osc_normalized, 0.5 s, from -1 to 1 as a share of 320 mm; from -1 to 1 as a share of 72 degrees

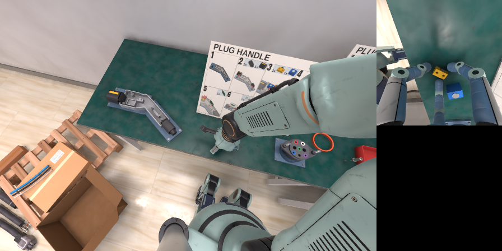R 228 178 15, 0 0 -100, 91 -41 0, 38, tips 0 -27 147, 23 14 147, -24 13 147. Base. Camera 28 235 642, 32 16 -93, 45 -90 0

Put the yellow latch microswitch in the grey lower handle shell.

[0.000, 0.000, 0.000, 0.000, 0.000, 0.000, 0.71, 0.000, 0.027, -0.007, -0.033, -0.017, -0.013, 0.032, -0.020, -0.012, 0.000, 0.000, 0.000]
